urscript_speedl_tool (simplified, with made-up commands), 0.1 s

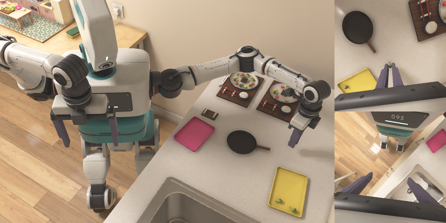R -219 713 551, 0 100 0, 100 0 2, 128. L 468 936 717, 0 100 0, 70 0 72, 12. Base. Camera 991, 0 73 68, 100 0 0

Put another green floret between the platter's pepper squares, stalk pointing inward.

right: speedl(in_tool([0.000, 0.000, 0.000, 0.00, 0.00, 0.00]), a=5)
right: rq_move(0)
left: speedl(in_tool([0.087, 0.146, -0.011, 0.00, 0.00, 0.28]), a=5)
left: rq_move(233)
set_base([0.000, 0.000, 0.00])
